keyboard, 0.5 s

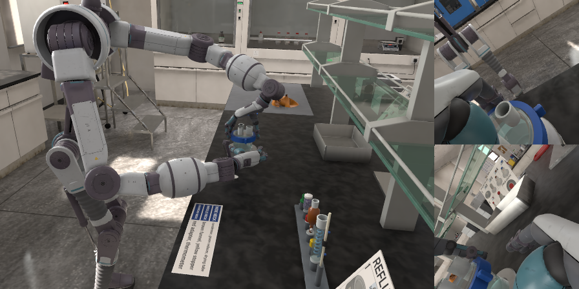R 144 623 1439, -6 10 99, 99 10 5, 119, tips 19 -10 153, 31 127 154, 6 140 153. L 138 585 1527, -1 100 0, 100 1 -6, 114, tips 17 8 153, 30 -128 154, 6 -123 155. Base. Camera 1512, 1 39 92, 100 -3 0

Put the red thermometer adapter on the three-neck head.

R> d1 r3 s17 thumb 1 -1 -1 index -1 1 0 middle 0 -4 1 L> x15 thumb 2 0 0
